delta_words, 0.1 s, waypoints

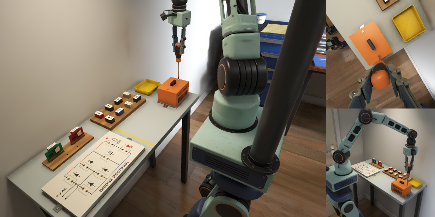R 65 384 1043, -1 100 3, -65 -3 76, 33. Base. Camera 655, -2 59 81, 100 4 0

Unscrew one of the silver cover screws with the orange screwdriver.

R up 3 cw 49 tipleft 1 close 9 B500500500
